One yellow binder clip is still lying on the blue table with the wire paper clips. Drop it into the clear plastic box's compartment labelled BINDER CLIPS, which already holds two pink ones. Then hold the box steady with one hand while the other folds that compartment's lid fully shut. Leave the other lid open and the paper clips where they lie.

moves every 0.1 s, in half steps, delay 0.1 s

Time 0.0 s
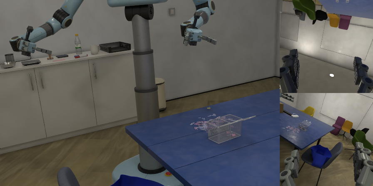C516 R373538633571510431439461431104e384506727 L562539592510515402598516513104e592509717

hold
R500502500 L500502500
R500512500e500512500 L500512500e500512500
R500524500e499526501 L500524500e500526500
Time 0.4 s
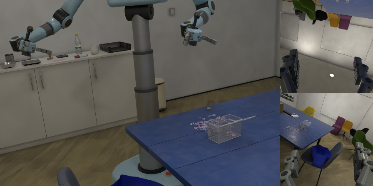C516 R373538633571510431439461431104e384506727 L562539592510515402598516513104e592509717

R500538500e499540501 L500538500e503538500
R500546500e501544499 L500546500e500544500
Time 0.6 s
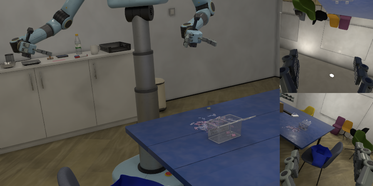C516 R373541633571510431439461431104e384508727 L562542592510515402598516513104e592512717

R500556500e502546494 L501556501e494548500
R500550500e501544496 L500550500e497546500
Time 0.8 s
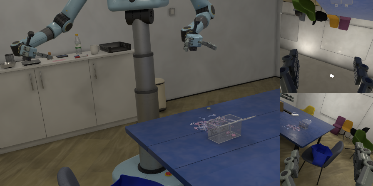C516 R373546633571510431439461431104e384513727 L562547592510515402598516513104e592516717

R500546500e501544499 L500546500e499544499
R500542500e500544500 L500542500e500542500
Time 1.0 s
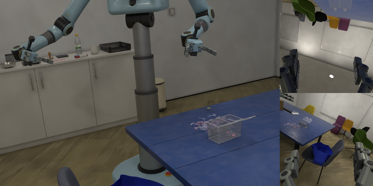C516 R373551633571510431439461431104e385518726 L562553592510515402598516513104e591521717

R501540501e500544503 L501542501e501542501
R501540501e500544503 L500540500e501542501
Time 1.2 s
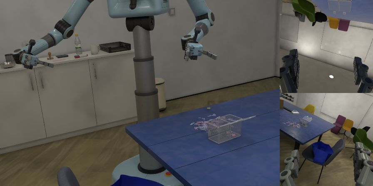C516 R373556633571510431439461431104e385522726 L562557592510515402598516513104e591526717

R500542500e499542501 L500542500e500542500
R500542500e500542500 L500542500e500542500
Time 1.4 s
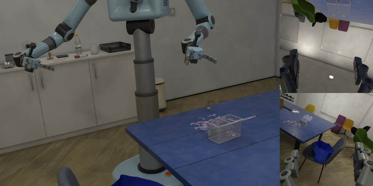C516 R373560633571510431439461431104e385527726 L562561592510515402598516513104e592530717

R500542500e500542500 L500542500e500542500
R500542500e500542500 L500542500e500542500
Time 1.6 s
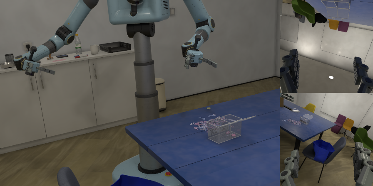C516 R373565633571510431439461431104e385531726 L562566592510515402598516513104e591535717

R500540500e499542501 L500540500e500542500
R500540500e499542501 L500540500e501542501
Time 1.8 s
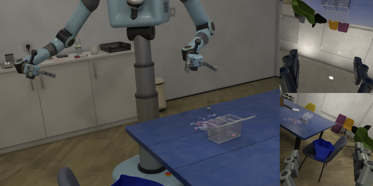C516 R373569633571510431439461431104e385536726 L562570592510515402598516513104e591539717

R500540500e499542501 L501542501e503542500
R500538500e499542504 L501540501e503540500
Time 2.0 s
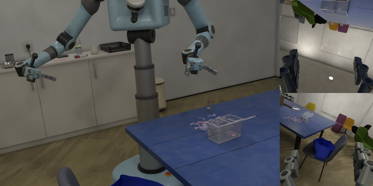C516 R373574633571510431439461431104e385540726 L562575592510515402598516513104e591543717

R500530500e498540509 L500530500e506538500
R500520500e498530509 L500518500e506528500
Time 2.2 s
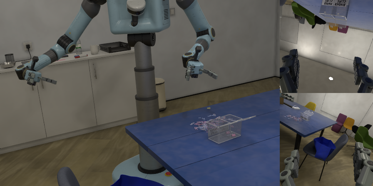C516 R373578633571510431439461431104e384545726 L562579592510515402598516513104e592548717

hold
hold
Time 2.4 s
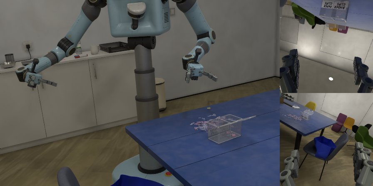C516 R373580633571510431439461431104e384548727 L562581592510515402598516513104e592551717

hold
hold
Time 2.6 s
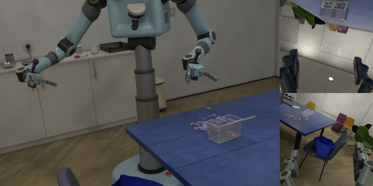C516 R373580633571510431439461431104e384549728 L562581592510515402598516513104e593551717

hold
L503506508500496506460
L507510519501488511460
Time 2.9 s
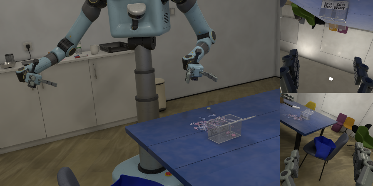C516 R373580633571510431439461431104e384548727 L562581592510515402598516513104e593551717

L513518530501480517460
L516524539501472525500
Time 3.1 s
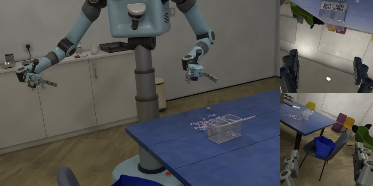C516 R373580633571510431439461431104e384549727 L563582594513515402597520516104e591551718

L520532544501462535500
L521534546501456541500
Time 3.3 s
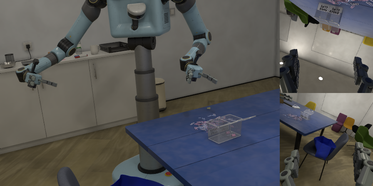C516 R373580633571510431439461431104e384549727 L564585598521517404593528525104e586552722

L519532541501454541460
L516532539502454542462
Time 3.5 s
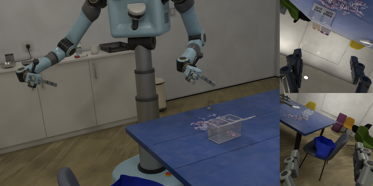C516 R373580633571510431439461431104e384549727 L566588603533521408582541539088e578553726

L515532535502454542500
L512530532502454542500
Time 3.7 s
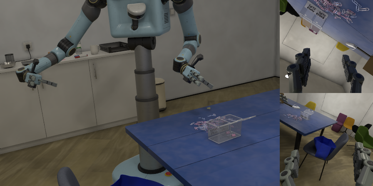C516 R373580633571510431439461431104e384549727 L568592607544528414567553552060e572554727

L512528529502454542500
L510526528502454542500
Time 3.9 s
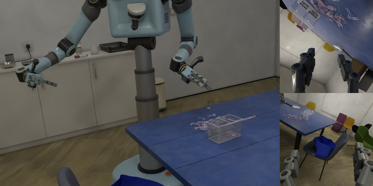C516 R373580633571510431439461431104e384549727 L569595610552536423549561562050e567555727

L510526525500454543500
L508526524501454541500
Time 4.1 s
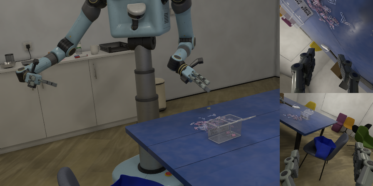C516 R373580633571510431439461431104e384549727 L571598614559547434523568570050e564557725

L507526522502454542500
L504524522502454542500
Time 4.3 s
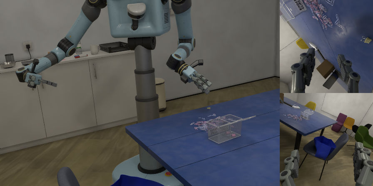C516 R373580633571510431439461431104e384549727 L572601615561554442506570571050e565558723

L505524521502454542500
L504524520502454542500
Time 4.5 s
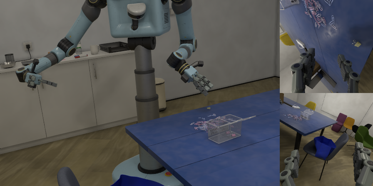C516 R373580633571510431439461431104e384549727 L572603618560564452483569571050e567559720

L504524517501454544500
L504522517501454544500
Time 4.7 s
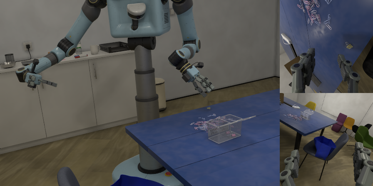C516 R373580633571510431439461431104e384549727 L572606620556573462462564567050e572560715

L504522517502456542500
L502520515502456542500
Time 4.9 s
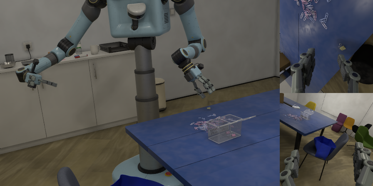C516 R373580633571510431439461431104e384549727 L573608622549582471441556558050e580560710

L501520514502456542500
L501518511502456542500
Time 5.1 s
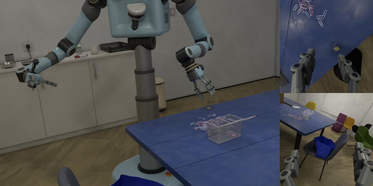C516 R373580633571510431439461431104e384549727 L573611623541589478425546548050e589557705

L501520511502456542500
L501518511502456542500
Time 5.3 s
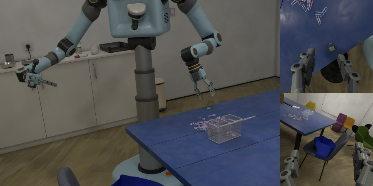C516 R373580633571510431439461431104e384549727 L573613625530594485413533536050e600552700

L499516510501460538500
L499512507500466533500
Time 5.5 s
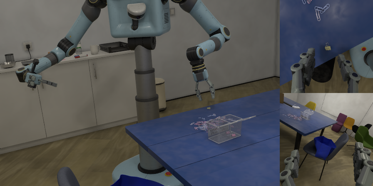C516 R373580633571510431439461431104e384549727 L573615626517598489404519521050e610545695

L499510504501474525500
L500506503501484517500
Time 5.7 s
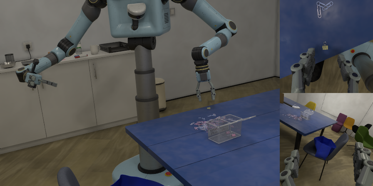C516 R373580633571510431439461431104e384549727 L572616627507599491401508509050e617539692

L500502500500492508500
L500500500
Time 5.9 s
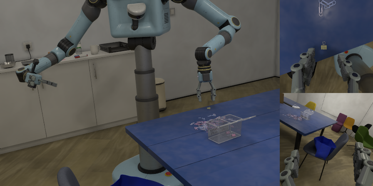C516 R373580633571510431439461431104e384549727 L572617627501600492400501502050e620535690

hold
hold
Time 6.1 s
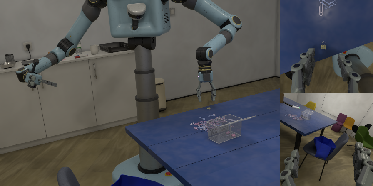C516 R373580633571510431439461431104e384549727 L572617627500600492400500501050e621534690

L504508498499502501477
L507516495
L508526491499500499500
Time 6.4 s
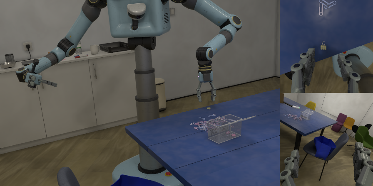C516 R373580633571510431439461431104e384549727 L572618627500600492400500502048e621534690

L506530490
L505530494
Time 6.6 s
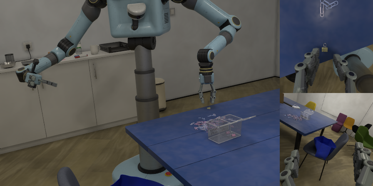C516 R373580633571510431439461431104e384549727 L573620626500600491400500502027e619536690

L503524497
L501516499
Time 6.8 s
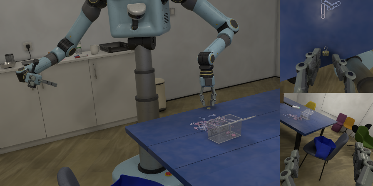C516 R373580633571510431439461431104e384549727 L574624625500600491400500502027e617539692

L500512500
hold
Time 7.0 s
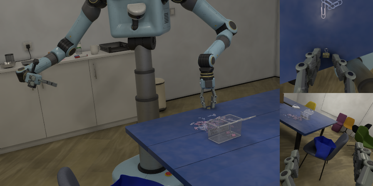C516 R373580633571510431439461431104e384549727 L574626625500600491400500502027e615540693

hold
L500502500499500501481
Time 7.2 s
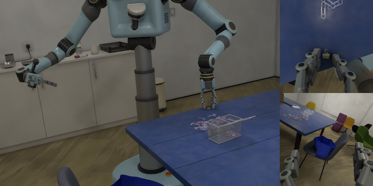C516 R373580633571510431439461431104e384549727 L574626625500600491400500502027e615541693

hold
L500502500
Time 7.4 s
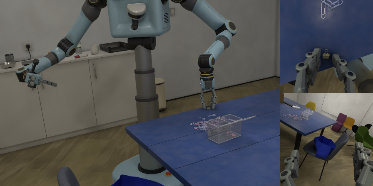C516 R373580633571510431439461431104e384549727 L574626625500600491400500502022e615540693

hold
hold
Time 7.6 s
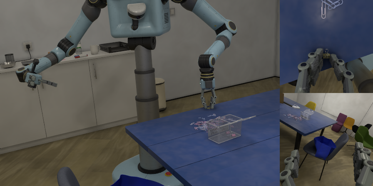C516 R373580633571510431439461431104e384549727 L574626625500600491400500502015e615540693

hold
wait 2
L501496499
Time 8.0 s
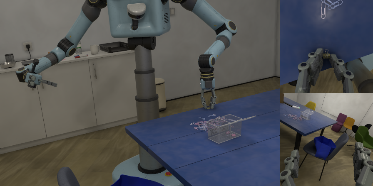C516 R373580633571510431439461431104e384549727 L574626625500600490400500502015e615540693

L500488494
L500476482499496499500
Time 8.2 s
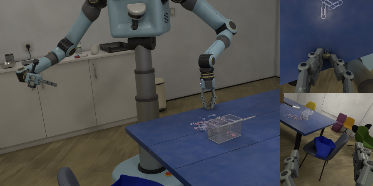C516 R373580633571510431439461431104e384549727 L574626625500600490400500502015e616540693

L501466463494492498500
L504458439491490498500
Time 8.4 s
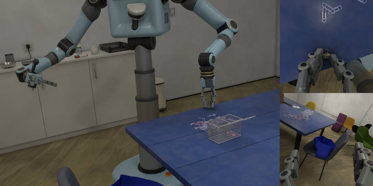C516 R373580633571510431439461431104e384549727 L574623622500599490400500500015e617539691

L505454419489488498500
L504452405486484495500
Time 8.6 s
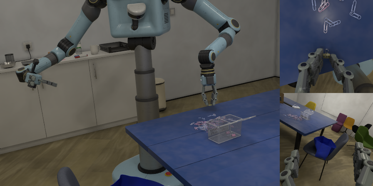C516 R373580633571510431439461431104e384549727 L575618615502599486400501496015e618538687

L503454398483482495500
L504454396483482495500
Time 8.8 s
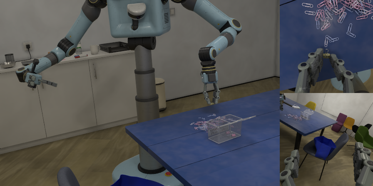C516 R373580633571510431439461431104e384549727 L575613605504598481401502490015e618538681

L505454395484482497500
L507458393483480495500
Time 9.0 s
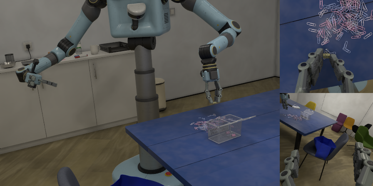C516 R373580633571510431439461431104e384549727 L575608594507597476401503483015e616540675

L505464392483480495500
L504474391483480495500
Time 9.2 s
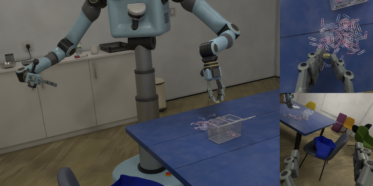C516 R373580633571510431439461431104e384549727 L576604583510595471403503476015e612543670

L504484391481482494500
L505496389481482494500
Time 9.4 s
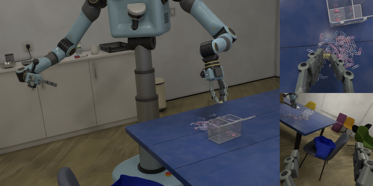C516 R373580633571510431439461431104e384549727 L577601571513593467405502469015e606547664

L505504389481480494500
L504508399483482495500
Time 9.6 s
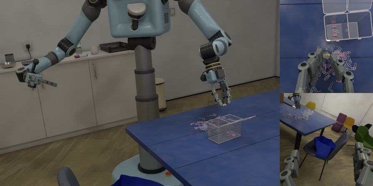C516 R373580633571510431439461431104e384549727 L577601560517591462407502462015e598551658

L502508416486484495500
L502506440490490496500
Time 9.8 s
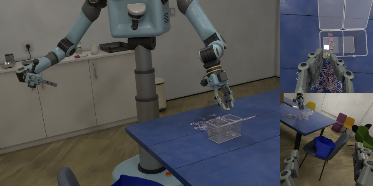C516 R373580633571510430439461431104e384549727 L578602550521589459410501456015e590553651

L502504462491494498500
L500502482
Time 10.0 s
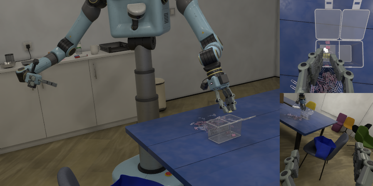C516 R373580633571510431439461431104e384549727 L578602544523587457412501453015e585553647

hold
hold
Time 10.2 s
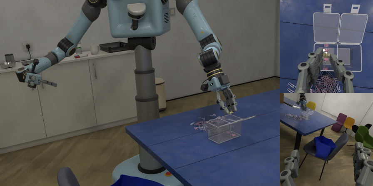C516 R373580633571510431439461431104e384549727 L578603542524586456412500452015e583553645

hold
L501506501
L503510500500498500500
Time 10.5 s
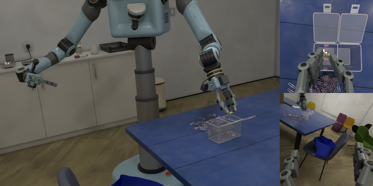C516 R373580633571510431439461431104e384549727 L578603542524586456412500452015e583553646

L501518499
L501522499
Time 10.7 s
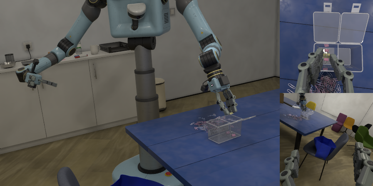C516 R373580633571510431439461431104e384549727 L578604542524586456412500452015e583554646

L500520500
L500512500500500500510
